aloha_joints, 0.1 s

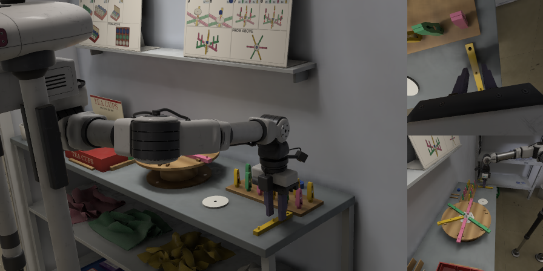R joints 96 97 -101 103 -85 77 8, 594 -356 30, 1 0 -100, -3 -100 0, 30. Torso joints 610. Base. Camera -351 -1126 642, 65 70 -31, 71 -70 -7
[1.671, 1.700, -1.768, 1.803, -1.490, 1.344, 0.144, 0.27, 0.610, 0.000, 0.000, 0.000]

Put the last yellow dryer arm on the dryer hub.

[1.667, 1.685, -1.788, 1.799, -1.510, 1.329, 0.147, 0.27, 0.610, 0.000, 0.000, 0.000]
